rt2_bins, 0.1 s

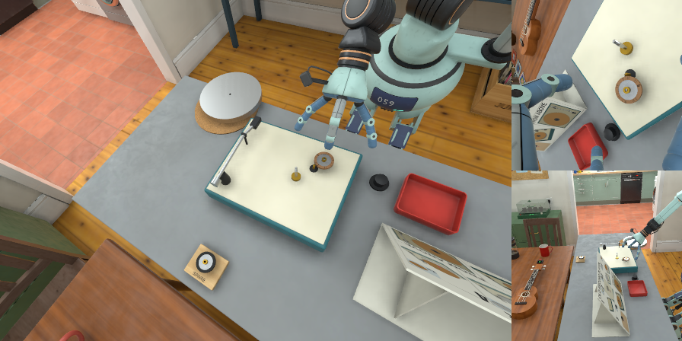R 452 -86 167, 72 10 -68, -68 -10 -73, 142, tips 0 -40 145, 87 49 136, -87 50 135. Base. Camera 767 -15 625, -34 -35 -87, -51 85 -15

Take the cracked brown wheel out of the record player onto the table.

0 130 127 120 128 128 128 2 128 122 129 123 125 132 131 126 130 128 128 128
